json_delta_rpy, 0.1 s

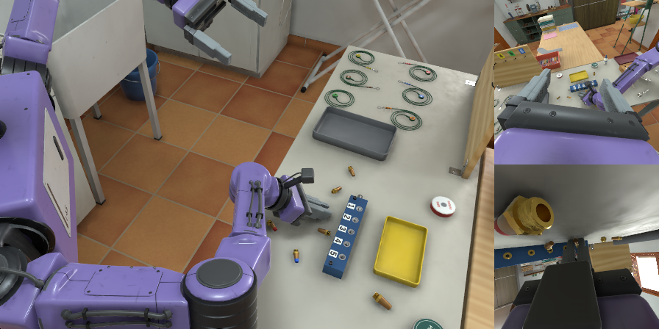R 637 -84 18, 81 -8 -59, 10 100 0, 8. L 493 61 392, 61 -72 -32, -79 -52 -32, 94. Camera 291 -603 786, 21 66 -72, 96 -29 1

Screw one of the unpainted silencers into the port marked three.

{"right": {"position": {"x": 0.0, "y": -0.1, "z": 5.0}, "rotation": {"roll": -0.5, "pitch": 0.0, "yaw": 0.5}, "grip": 0.07}}
